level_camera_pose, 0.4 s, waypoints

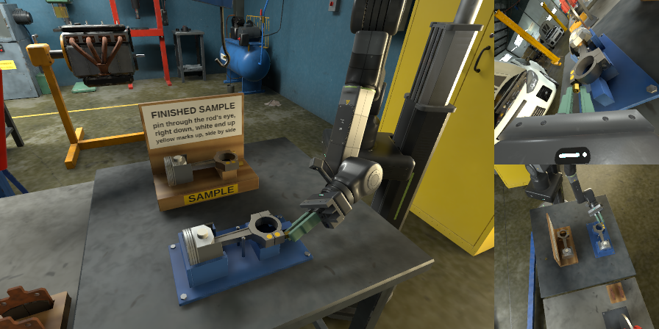R 99 411 397, -78 29 -56, -28 63 72, 13. Base. Camera 465, 0 52 85, 100 -1 0
R525603349422529444472563572013 B500500500

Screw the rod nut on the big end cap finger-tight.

R524603349422530446471558576028
